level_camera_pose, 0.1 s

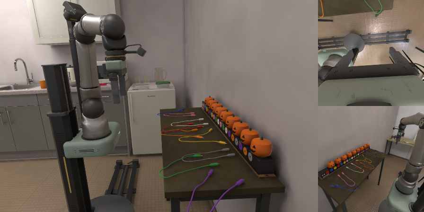R -142 134 657, 0 100 0, 1 0 -100, 110. Base. Camera 418, -1 26 97, 100 5 0
R464534414500600500501500400110 B500500500

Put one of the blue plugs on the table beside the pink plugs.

R464539414
